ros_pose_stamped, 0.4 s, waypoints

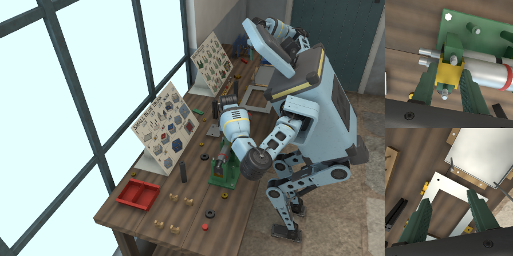R 382 -398 205, 0 1 -100, -74 -67 -1, 50. L 338 335 139, 0 0 -100, 0 100 0, 32. Base. Camera 20 1373 1083, 34 -71 -62, -92 -38 -7
right_pose: {position: {x: 0.3822, y: -0.3981, z: 0.2053}, orientation: {x: -0.914, y: 0.406, z: 0.000, w: 0.003}}
right_gripper: {position: 0.0497}
left_pose: {position: {x: 0.3378, y: 0.3346, z: 0.1394}, orientation: {x: 0.001, y: 1.000, z: -0.002, w: 0.000}}
left_gripper: {position: 0.0317}
base: {forward: 0.0000, left: 0.0000, turn_left: 0.000}

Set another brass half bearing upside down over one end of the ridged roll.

left_pose: {position: {x: 0.3381, y: 0.3345, z: 0.1390}, orientation: {x: 0.001, y: 1.000, z: 0.000, w: -0.001}}
left_gripper: {position: 0.0457}
base: {forward: -0.0002, left: 0.0002, turn_left: 0.000}
